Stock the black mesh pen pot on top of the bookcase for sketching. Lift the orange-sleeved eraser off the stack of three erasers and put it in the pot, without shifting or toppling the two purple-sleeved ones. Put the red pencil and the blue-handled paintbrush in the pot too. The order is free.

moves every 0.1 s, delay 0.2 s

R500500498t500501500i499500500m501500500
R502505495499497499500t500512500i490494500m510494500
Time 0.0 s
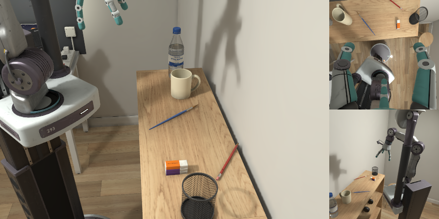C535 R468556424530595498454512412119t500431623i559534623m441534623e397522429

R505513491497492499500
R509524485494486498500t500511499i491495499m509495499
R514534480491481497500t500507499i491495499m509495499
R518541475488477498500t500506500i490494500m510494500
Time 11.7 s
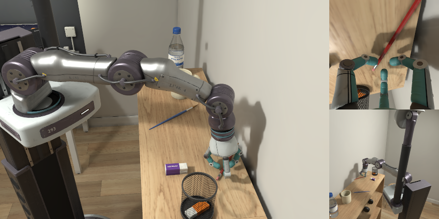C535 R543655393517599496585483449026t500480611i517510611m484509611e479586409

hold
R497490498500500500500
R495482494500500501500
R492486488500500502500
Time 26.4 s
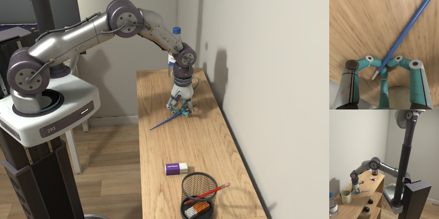C535 R516657466501600500436500577012t500487611i511506611m489506611e472566450

R499502499t500504499i497498498m502499498
Rm503498498
Rt500503499
Ri497498498
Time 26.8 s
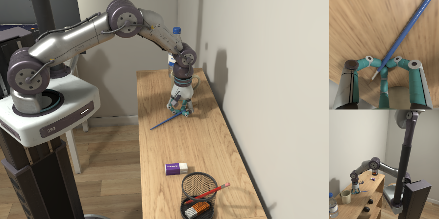C535 R516658466500600500436500577010t500487610i509505610m491505610e472566450

R499501499
hold
R499500499
hold
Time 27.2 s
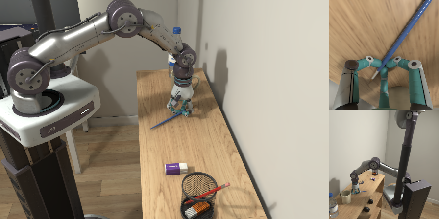C535 R516658465500600500436500577009t500487610i509505610m491505610e472566450

hold
hold
R499498499
R498495499
R498492499
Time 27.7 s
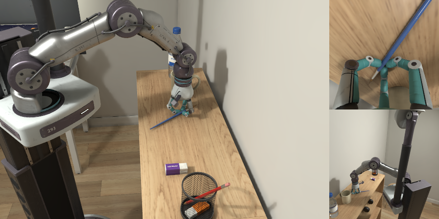C535 R516658466500600500436500577009t500487610i509505610m491505609e472566450

R499490499
R499489499
R499487499
R499485499
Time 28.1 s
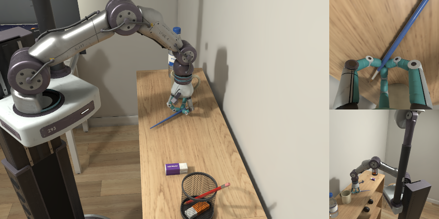C535 R516655465500600500436500577009t500487611i509505610m492505609e472564450

R499482499
R498485499
R499492500
R499498500
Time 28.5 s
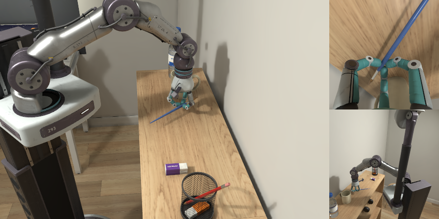C535 R516649465500600500436500577009t500487611i509505610m492505609e470560449

hold
hold
R499494490501503497500
R500486480502506494500
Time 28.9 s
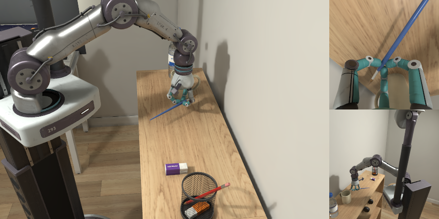C535 R516647466500600500436500577009t500487611i509505610m492505609e469559449

R501478470503510491500
R502473462504513488500
R503469455504515486500
R504466452504516485500
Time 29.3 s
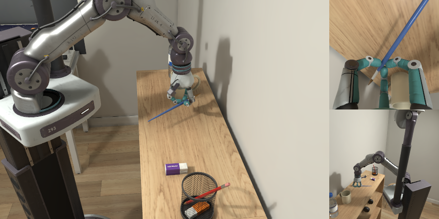C535 R517640456511599503445504583008t500487611i509505610m492505609e466552444

R504465450503517484500
R504466449503517484500
R505467448502517484500
R505467448502517483500
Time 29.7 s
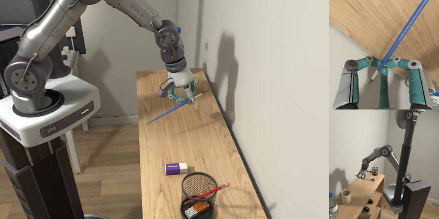C535 R520625437534594502468509594008t500487611i509505610m492505609e456539433

R505469447501517482500
R504471445501517482500
R504473444500517482500
R505475444499516482500
